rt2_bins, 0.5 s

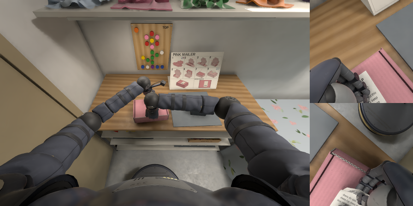R 508 1 884, 80 1 -61, -61 -1 -80, 0, tips 13 50 121, 21 64 124, 5 66 127, -13 65 122, -28 71 109. L 566 3 867, -36 -20 -91, -93 2 37, 0, tips 15 -40 124, 21 -50 125, 4 -47 124, -12 -46 121, -27 -49 110. Base. Head 0 53. Camera 124 0 1449, 61 0 -80, 0 -100 0

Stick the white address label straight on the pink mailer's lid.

0 121 128 129 128 128 128 170 130 112 131 128 141 129 127 133 127 128 128 128 128 127 128 128 128 128 128 128 128 255 128 129 128 128 128 128 128 128 128 128 128 128 128 128 128 128 128 128 128 128
